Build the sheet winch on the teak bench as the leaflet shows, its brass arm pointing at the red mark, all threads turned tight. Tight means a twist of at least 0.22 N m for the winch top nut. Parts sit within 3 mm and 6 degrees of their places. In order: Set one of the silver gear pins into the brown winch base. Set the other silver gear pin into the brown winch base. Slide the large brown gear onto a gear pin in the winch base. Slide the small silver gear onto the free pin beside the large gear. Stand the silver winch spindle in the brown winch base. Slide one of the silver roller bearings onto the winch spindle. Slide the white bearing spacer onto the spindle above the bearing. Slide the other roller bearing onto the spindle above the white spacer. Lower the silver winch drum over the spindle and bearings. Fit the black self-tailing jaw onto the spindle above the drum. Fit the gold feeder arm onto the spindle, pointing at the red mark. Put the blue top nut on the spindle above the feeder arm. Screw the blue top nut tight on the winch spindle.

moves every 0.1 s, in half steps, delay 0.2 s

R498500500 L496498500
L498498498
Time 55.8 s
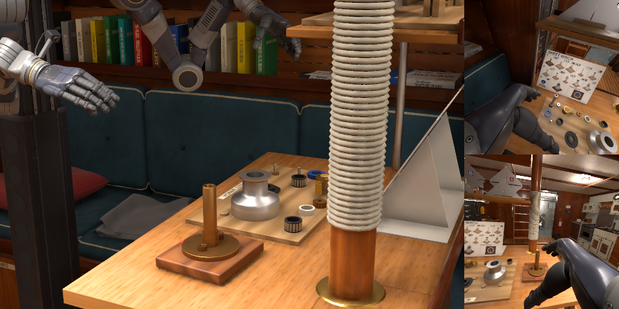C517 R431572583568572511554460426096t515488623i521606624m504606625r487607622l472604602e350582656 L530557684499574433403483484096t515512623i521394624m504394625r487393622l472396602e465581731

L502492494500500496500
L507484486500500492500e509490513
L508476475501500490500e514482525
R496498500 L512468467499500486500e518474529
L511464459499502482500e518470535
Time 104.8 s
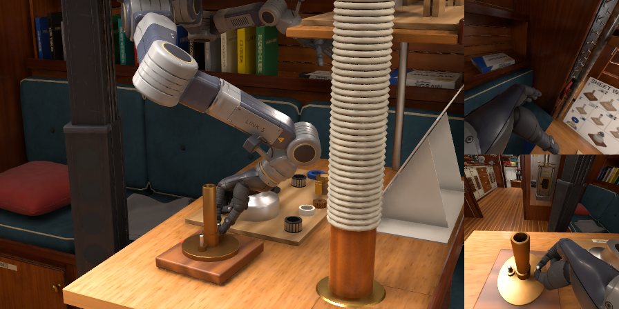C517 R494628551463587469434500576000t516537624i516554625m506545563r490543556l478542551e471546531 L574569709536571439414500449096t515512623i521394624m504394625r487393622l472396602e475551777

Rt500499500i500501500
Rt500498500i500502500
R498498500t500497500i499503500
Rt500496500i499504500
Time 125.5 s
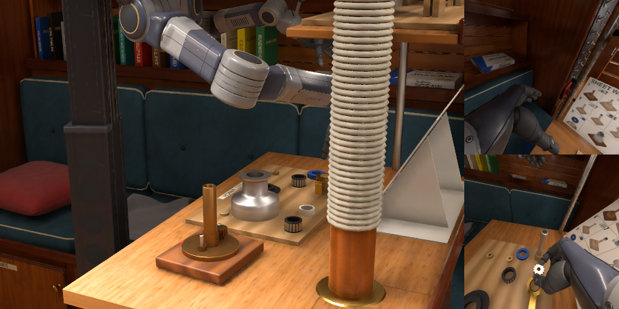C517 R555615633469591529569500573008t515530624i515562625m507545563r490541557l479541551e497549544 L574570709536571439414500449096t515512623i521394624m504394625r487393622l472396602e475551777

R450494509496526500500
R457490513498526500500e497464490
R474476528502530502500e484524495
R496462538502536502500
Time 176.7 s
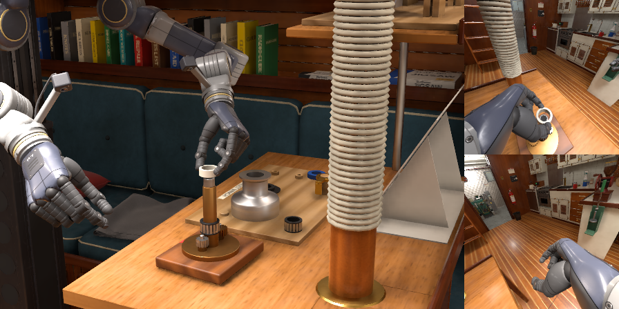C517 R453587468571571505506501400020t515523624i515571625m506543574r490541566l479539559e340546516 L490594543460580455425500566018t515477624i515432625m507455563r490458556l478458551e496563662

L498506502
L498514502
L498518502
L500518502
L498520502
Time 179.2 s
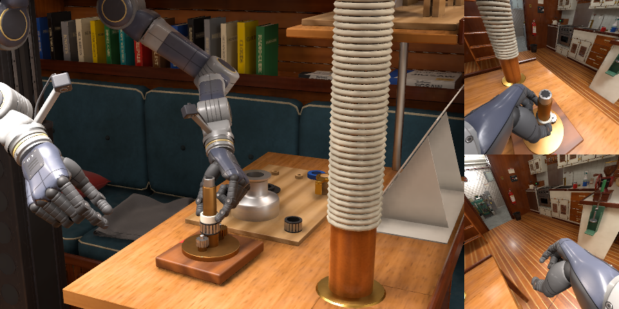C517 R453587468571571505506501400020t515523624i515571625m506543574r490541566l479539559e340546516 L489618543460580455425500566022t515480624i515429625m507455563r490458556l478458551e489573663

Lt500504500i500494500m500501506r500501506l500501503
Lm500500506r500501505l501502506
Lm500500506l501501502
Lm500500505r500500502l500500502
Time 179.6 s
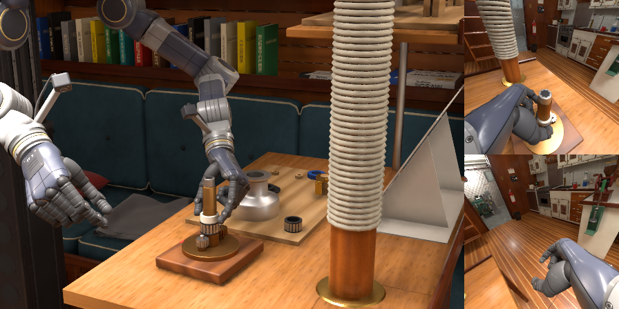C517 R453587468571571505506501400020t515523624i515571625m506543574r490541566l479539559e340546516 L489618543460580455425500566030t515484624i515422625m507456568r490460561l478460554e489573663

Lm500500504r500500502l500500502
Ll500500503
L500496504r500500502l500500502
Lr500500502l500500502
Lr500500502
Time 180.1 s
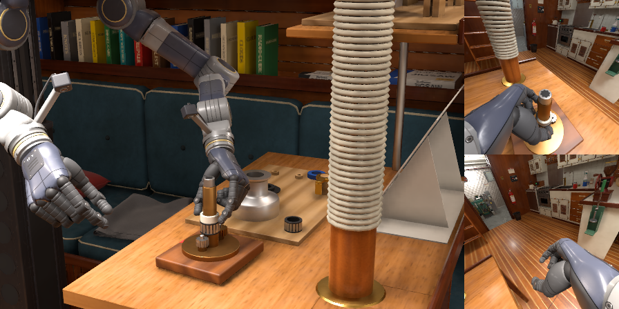C517 R453587468571571505506501400020t515523624i515571625m506543574r490541566l479539559e340546516 L489618543460580455425500566031t515485624i515422625m507456574r490460563l478460558e489573663

Lr500500502
Ll501501500
hold
L500496504t500502500i500497500
L513486517
L530474534t500502500
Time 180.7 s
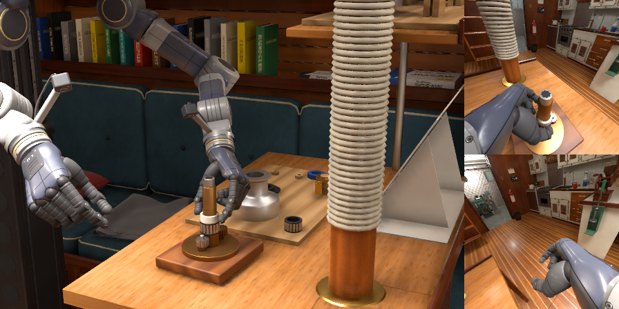C517 R453587468571571505506501400020t515523624i515571625m506543574r490541566l479539560e340546516 L490617543460580455425500566031t515485624i515422625m507456574r490460566l479461559e489573663

L549470553498498500500e519476547
L568474566498496500500e518472557
L583488571500494500500e511476555
L587502571500494500500e505482550
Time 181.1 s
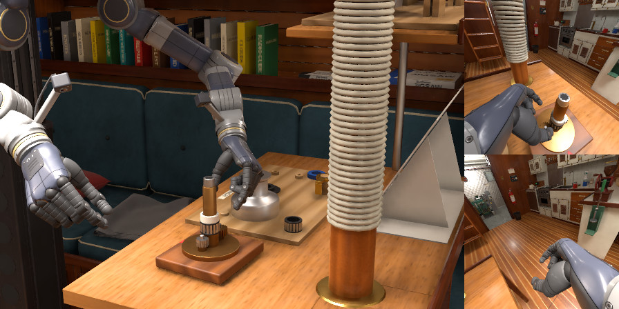C517 R453587468571571505506501400020t515523624i515571625m506543574r490541566l479539559e340546516 L501612553461580453423500564034t515487624i515419625m507456574r490460566l479461559e493568673

L588516569500492500500e501490542
L588524565500492500500
L582532563500494500500
L576536557500494500500
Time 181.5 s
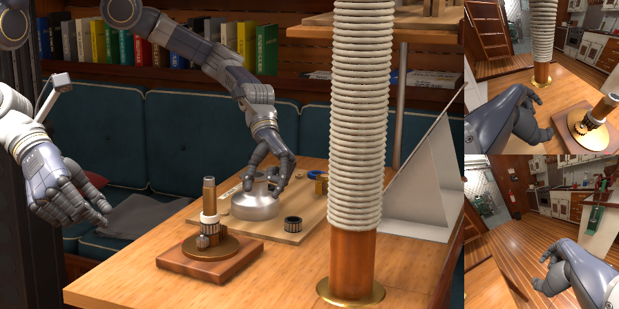C517 R453587468571571505506501400020t515523624i515571625m506543574r490541566l479539560e340546516 L520615568464580452420500560034t515487624i515419625m507456574r490460566l479461559e493566683

L559536544500494500500
L540536532500496500500
L523534517
L510528507500498500500
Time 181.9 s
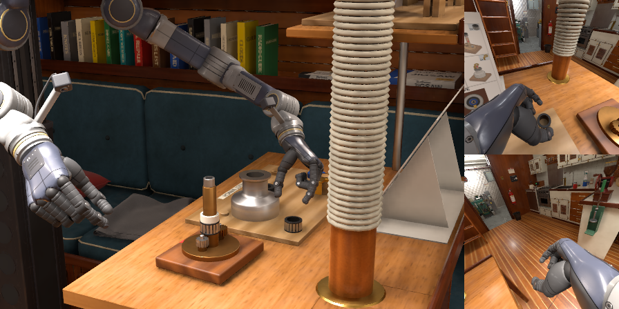C517 R453587468571571505506501400020t515523624i515571625m506543574r490541566l479539560e340546516 L534623577466579450418500557034t515487624i515419625m507456574r490460566l479461559e490570684

L504520502e499504490
L500516500
L498508500
hold
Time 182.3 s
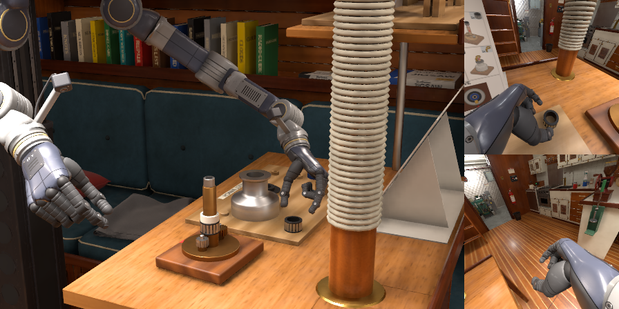C517 R453587468571571505506501400020t515523624i515571625m506543574r490541566l479539559e340546516 L536628578466579450417500556034t515487624i515419625m507456574r490460566l479461559e489572682

hold
hold
L494512494
L489524487500498498500
L489526487
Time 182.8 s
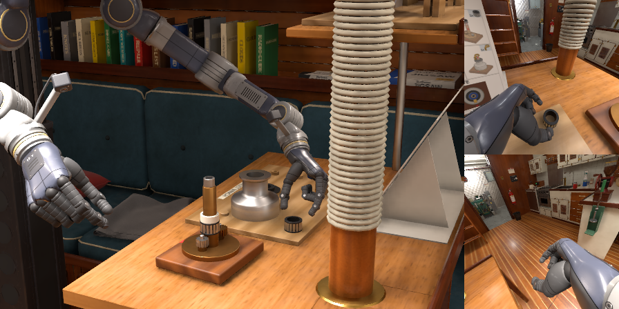C517 R453587468571571505506501400020t515523624i515571625m506543574r490541566l479539560e340546516 L536629577466580450417500556034t515487624i515419625m507456574r490460566l479461559e488573681

L491520489
L492516493
L494510496500500500500
L496504498
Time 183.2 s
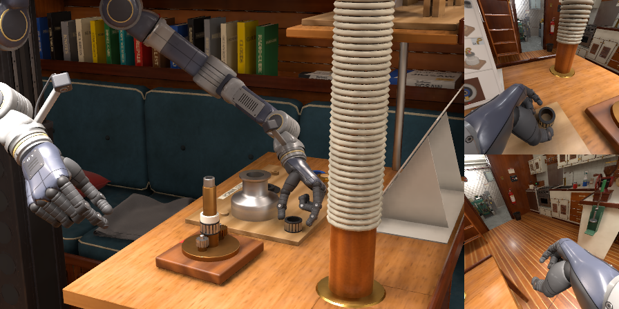C517 R453587468571571505506501400020t515523624i515571625m506543574r490541566l479539559e340546516 L534635574467580450417500555034t515487624i515419625m507456574r490460566l479461559e487575678

hold
hold
hold
Lt500494500i500505500
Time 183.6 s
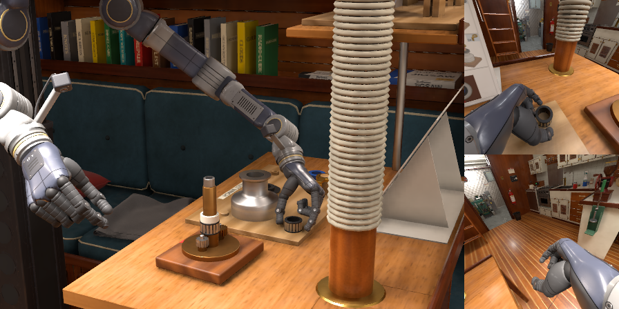C517 R453587468571571505506501400020t515523624i515571625m506543574r490541566l479539559e340546516 L533636573467580450417500555034t515487624i515419625m507456574r490460566l479461559e487575677

hold
Li500505500
Lt500496500i500505500
Lt500497500i500505500
Lt500497500i500505500
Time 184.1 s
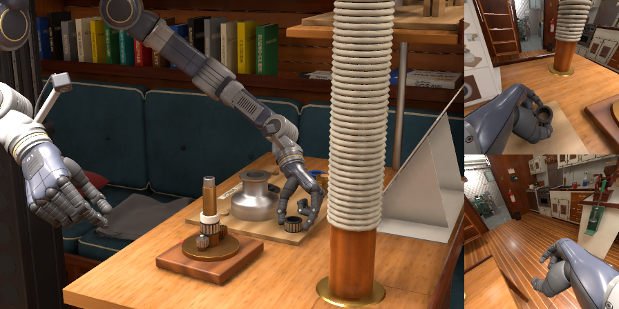C517 R453587468571571505506501400020t515523624i515571625m506543574r490541566l479539559e340546516 L533636573467580450417500555025t515481624i515425625m507456574r490460566l479461559e487575677

Lt500496500i500504500
Lt500498500i500502500
Lt500492498i501508498m500500499r500500498l500499499
Lt501486497i502515497m500500497r500500497l500500497
Lt501483496i502516496l501500497
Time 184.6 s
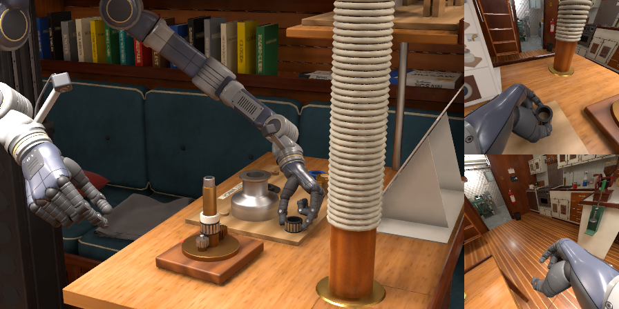C517 R453587468571571505506501400020t515523624i515571625m506543574r490541566l479539559e340546516 L533636573467580450417500555022t515479624i515429625m507456573r490460566l479461559e487575677

Lt501483496i502517496m500500497r500500497l501500497
Lt501482496m500500497r500500497
Lm500500497l500500498
Lm500500497r500500497l500500498
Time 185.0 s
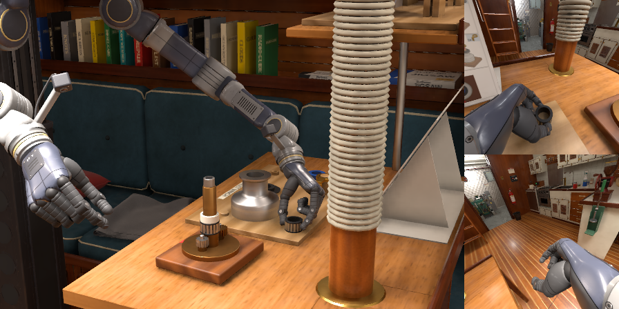C517 R453587468571571505506501400020t515523624i515571625m506543574r490541566l479539559e340546516 L533636573467580450417500555020t515478624i515430625m507456570r490460562l479461556e487575677

L498484502
L496460500m500500497r500499497l500499498
L484434493e525462518
L465410480m500500497l500499498
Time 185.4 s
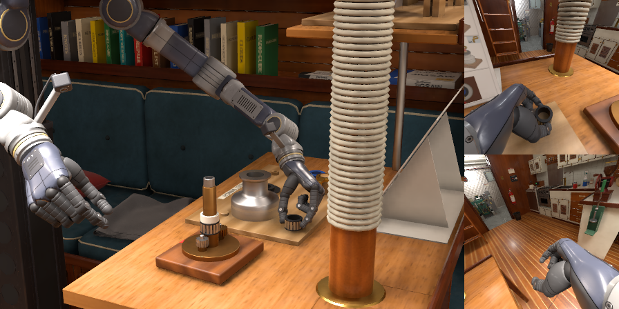C517 R453587468571571505506501400020t515523624i515571625m506543574r490541566l479539559e340546516 L533632573467580450417500555020t515478624i515430625m507456566r491460559l479460553e488574679

L448398469m500499498r499499498
L435400460
L427406454e523466485
L423412449500500502500m500500499r500498499l500499499e520472471
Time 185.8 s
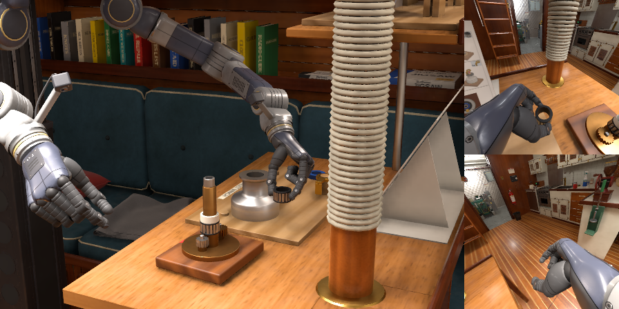C517 R453587468571571505506501400020t515523624i515571625m506543574r490541566l479539559e340546516 L523612567467580450417501555020t515478624i515430625m507455563r490459557l479459551e494564682

L416424445e515482457
L410436439e511490445
L412454441e506494439
L425472451e502498442
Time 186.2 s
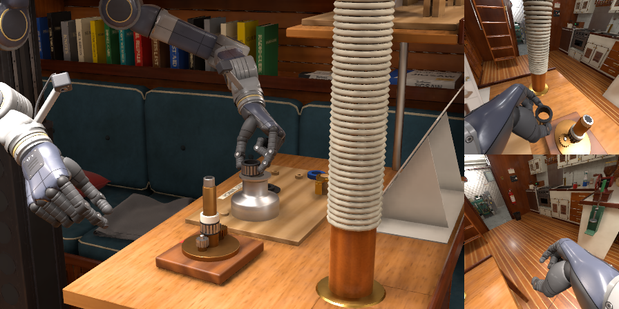C517 R453587468571571505506501400020t515523624i515571625m506543574r490541566l479539560e340546516 L505595554467580450417500555020t515478624i515430625m507455562r490457556l478458550e498559673

L441486462
L458498475
L471506486
L484512493
